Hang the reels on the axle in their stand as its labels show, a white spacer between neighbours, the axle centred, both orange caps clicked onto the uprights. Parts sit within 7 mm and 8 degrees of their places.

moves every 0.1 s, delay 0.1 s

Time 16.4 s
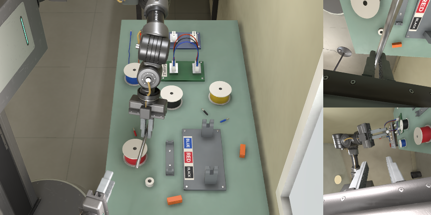C548 R463780437530496595501600504040e388739356 L485790481493595469597499477009e495712562

L474481483501505501500
L485490490500503501500
hold
L500499500
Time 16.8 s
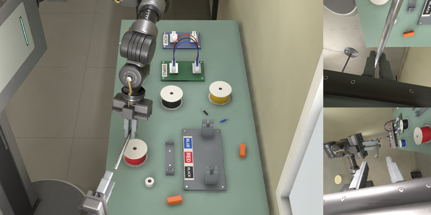C548 R463780437530496595501600504040e388739356 L474781474491595471595500470009e495706553

hold
hold
R502499510500500500490
R506499522
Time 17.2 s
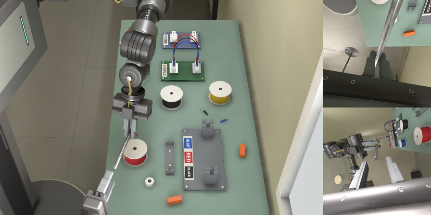C548 R463780437530496595501600504040e388739356 L475781474490595470595500470009e495706553

R510498531
R511498535
R511497536499500500500
R510497535
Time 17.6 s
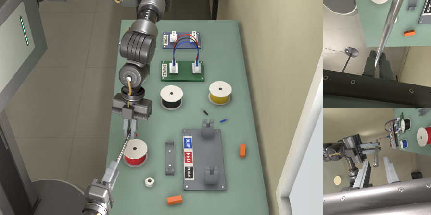C548 R466779448530496595501600504030e394742359 L475781474490595470595500470009e495706553

R509497530
R507499524
R504499514
hold
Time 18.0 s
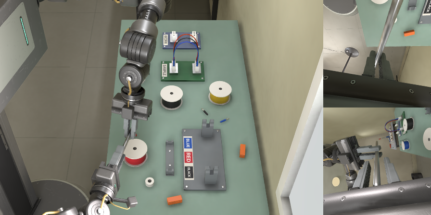C548 R470778460530497595501600503030e400745363 L475781474490595470595500470009e495706553

hold
R500500500500500500470
R500500500
hold
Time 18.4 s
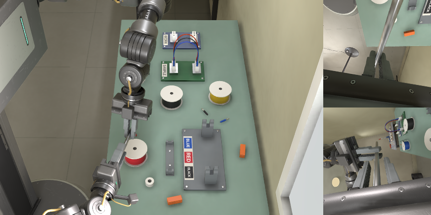C548 R470778461530497595501600503030e401745364 L475781474490595470595500470009e495706553

hold
hold
hold
hold
hold
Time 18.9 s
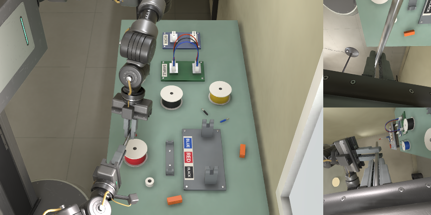C548 R470778461530497595501600503010e401745364 L474781474490595470595500470009e495707553

L500500501500500500540
hold
hold
hold
hold
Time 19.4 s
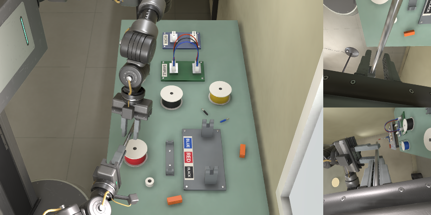C548 R470778461530497595501600502010e401745364 L475781474490595470595500470034e495707553

hold
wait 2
L501493505
L504481514
R496498493 L509477527501504498500
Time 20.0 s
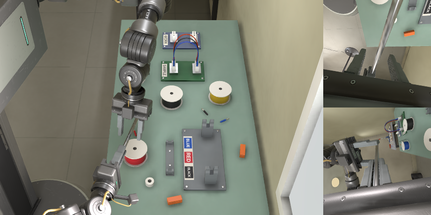C548 R470778461530497595501600502010e401745364 L475781474490595470595500470049e495706553

R491496481501500500500 L513485541503511495500e501476532
R485494466e478487483 L515498549505516493540e500479534
R480492455502500499500e472482480 L516507551506518493540e499488533
R478490449 L516515548506519493540e498498531
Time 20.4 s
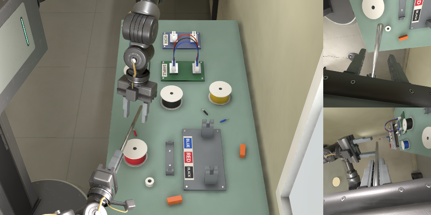C548 R467777454530497595501600503010e396743360 L479775489492596475591496458055e495698565

R477492449502500500500 L517523546506519493540
R478491449 L517526545506518492500
R477491450502500499500 L517527546506518492500
R479492454 L517527546506518492500
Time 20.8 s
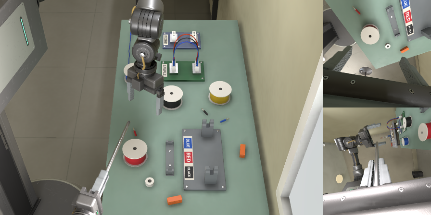C548 R458774434530495595501600505010e383735352 L486783508497599484576492436109e494699577

R483494463 L517527545505518493500
R489496475501500500500 L517528545505518493500e492510529
R495498489 L517528545506518492500
L518527545506519492500
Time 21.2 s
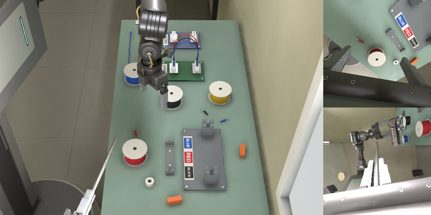C548 R451771418530494595502600506010e373730349 L493794526504600491556490418109e491704589

L518527544505518492500
L518527545505518492500
L517527545506518492500
L517526544506519492500
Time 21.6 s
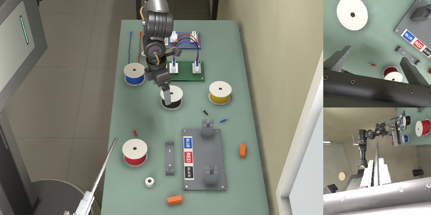C548 R451771417530493595502600506010e373730349 L500805544513599496533492406109e487709601

L517526544505519493500e484508528
L516523539505517493500
L514519533504514494500
R500499500501500499500 L509513522503509496500
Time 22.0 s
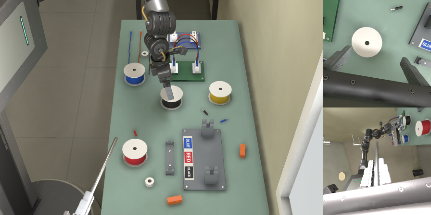C548 R451771418530494595502600506010e373730349 L507815561522598500508498400109e481713612

L504506511501504498500
hold
hold
hold
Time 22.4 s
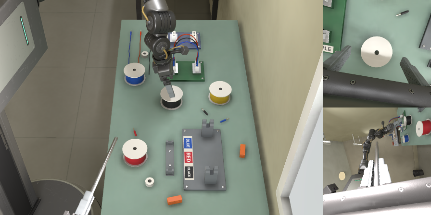C548 R451771418530493595503600507010e373731349 L509819567526597500499500400109e478714615

hold
hold
L502513499
L504526499500500499500
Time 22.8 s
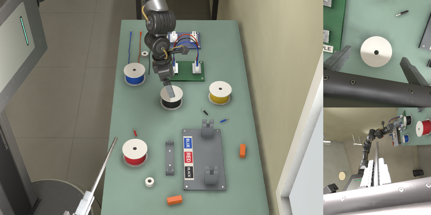C548 R451771418530493595503600507010e373731349 L509819567526597500499500400109e478714615

L503535499
L502534500
L501529500
L500520500
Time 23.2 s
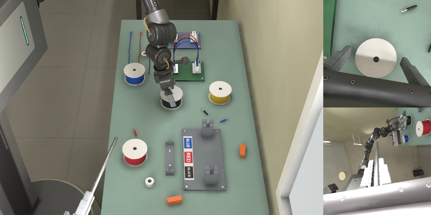C548 R451771417530493595503600507010e373731349 L511832567526597500499500400109e479722612

L499510500
hold
L500500500
L500500500500500500460
L500500500500500500460
L500499500500500500460
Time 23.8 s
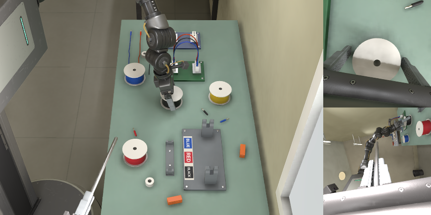C548 R451771417530493595503600507010e373731349 L511836566526596500499500400109e479726610

hold
L500499500500500500460
L500500500500500500490
L500500500500500500490
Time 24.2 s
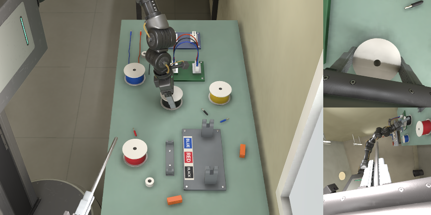C548 R451771417530493595503600507010e373731349 L511836566526596500499500400086e479725610

L500500500500500500490
hold
R500499500
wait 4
L500485500
L500470500499500500500
L498456497495501501500e494472520
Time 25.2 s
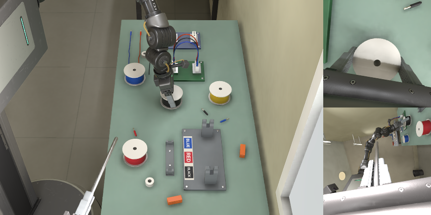C548 R451771417530493595503600507010e373731349 L510835566526597500499500400086e479725611

L494452493490502502500e488470527
L491454485485503502500e483476529
L489459478482503503500e481483528
L486465471481503503500e484488521
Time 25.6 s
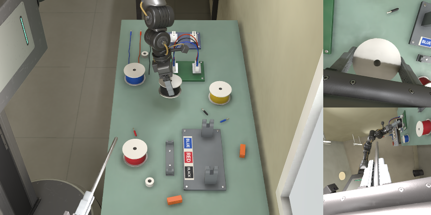C548 R451771417530493595503600507010e373731349 L509817563524596487497488401086e474714620

L485468464481503503500
L482473458481504503500
L481475454481504503500
L480476453481503504500
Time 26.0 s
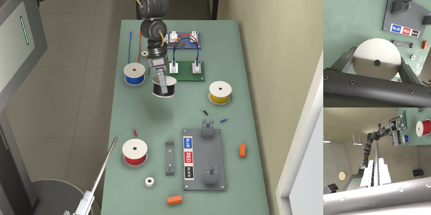C548 R451771417530493595503600507010e373731349 L502803548519589459493460409086e469711627

L480475453481503504500
L481475453480503503500
L480475452480503503500e502508496
L480475453480503503500e504509493
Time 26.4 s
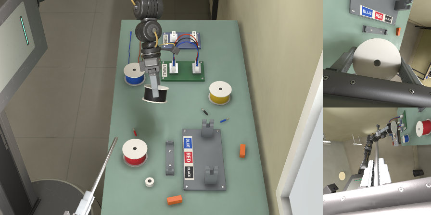C548 R451771417530493595503600507010e373731349 L494794529513576436492437423086e468713627

L480475453481503503500
L480475453481503503500
L480474454481503503500
L480474455480503503500
